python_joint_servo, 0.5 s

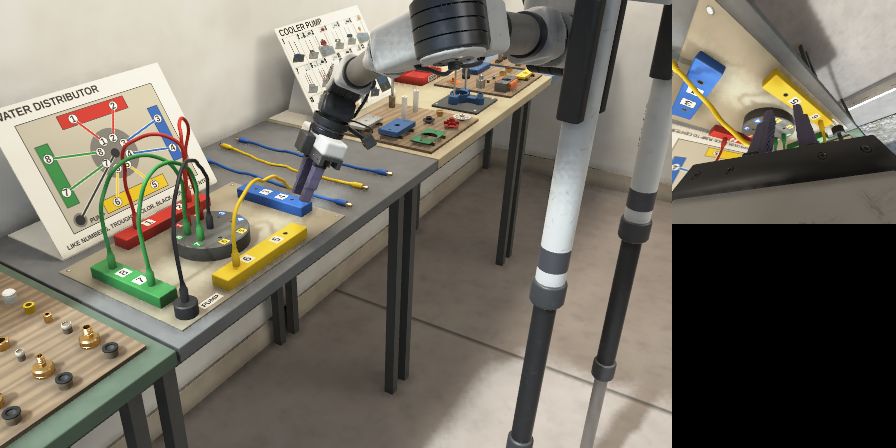R joints -100 105 110 130 -63 -68 -109, 556 314 109, 17 38 -91, -94 33 -4, 26. Torso joints 682. Base. Camera -303 1047 641, 64 -61 -47, -70 -72 -2
arm.servo_j([-1.741, 1.839, 1.924, 2.272, -1.098, -1.195, -1.911])
arm.gripper.move(0.026)
torso.move(0.682)
base.move(0.000, 0.000, 0.000)

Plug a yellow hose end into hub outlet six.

arm.servo_j([-1.563, 1.757, 1.834, 2.141, -1.401, -1.315, -2.120])
